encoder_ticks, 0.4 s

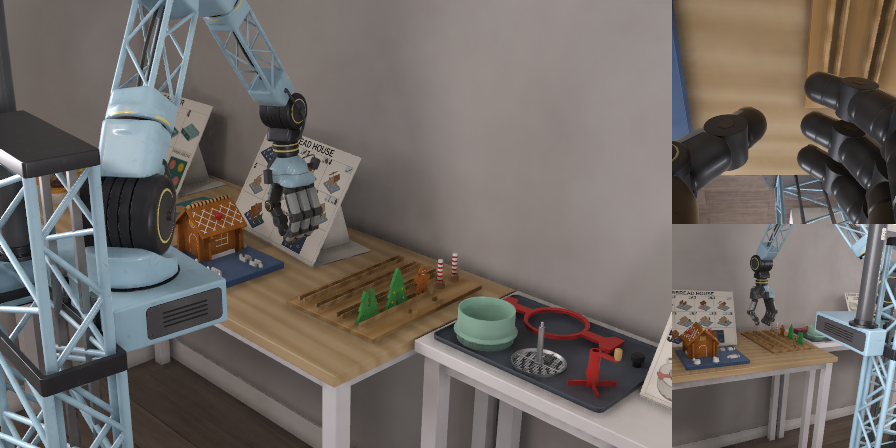R joints -45 35 -19 112 11 37 104, 591 283 162, 1 -7 -100, 10 -99 7, 24, tips 0 -25 176, 30 22 178, 0 22 178, -30 22 178. Torso joints 576. Camera -539 -1314 908, 58 73 -35, 79 -62 1
1541,2442,1837,3317,2171,2475,3235,24,0,-25,176,30,22,178,0,22,178,-30,22,178,576

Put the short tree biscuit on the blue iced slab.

1638,2429,1833,3373,2166,2425,3127,24,0,-25,176,30,22,178,0,22,178,-30,22,178,576
